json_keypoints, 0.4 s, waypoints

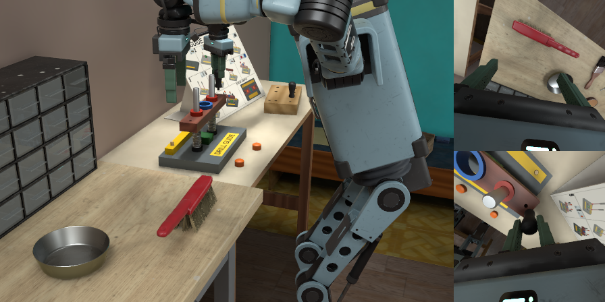R 402 -288 230, 0 0 -100, 65 -76 0, 28. L 408 438 404, 0 0 -100, 0 100 0, 110. Base. Camera 181 1633 786, 9 -91 -40, -100 -10 0
{"right": {"points": [401.8, -288.1, 350.3, 386.6, -270.1, 230.3, 417.4, -306.3, 230.3]}, "left": {"points": [408.5, 438.1, 524.4, 408.3, 503.0, 404.4, 408.6, 373.0, 404.5]}, "base": [0.0, 0.0, 0.000]}

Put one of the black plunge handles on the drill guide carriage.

{"right": {"points": [405.6, -275.9, 347.7, 391.4, -261.0, 227.6, 420.7, -290.7, 227.7]}, "left": {"points": [408.3, 437.8, 524.3, 408.2, 502.8, 404.3, 408.4, 372.8, 404.2]}, "base": [-0.1, -0.1, 0.000]}
